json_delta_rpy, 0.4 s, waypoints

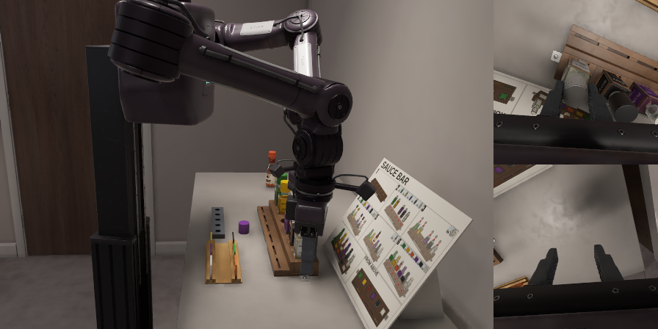R 386 -378 1057, 0 0 -100, -15 -99 0, 50. L 389 -77 1000, 0 0 -100, -45 89 0, 32. Base. Camera 336 -1091 1432, -9 96 -27, 99 10 3

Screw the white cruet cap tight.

{"right": {"position": {"x": 0.1, "y": 0.0, "z": 0.1}}, "left": {"position": {"x": -0.6, "y": -0.1, "z": -1.1}, "rotation": {"roll": 0.1, "pitch": 0.1, "yaw": -17.2}, "grip": 0.00}}
